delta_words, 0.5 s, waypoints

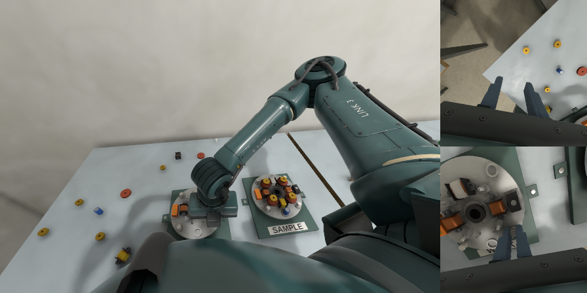R -15 441 165, 0 100 0, 100 0 4, 10. L -525 319 94, 0 100 0, 75 0 66, 40. Base. Camera 1299, 0 68 74, 100 0 0

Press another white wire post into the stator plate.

R down 9 tipaway 0 close 10 L right 0 B500500500
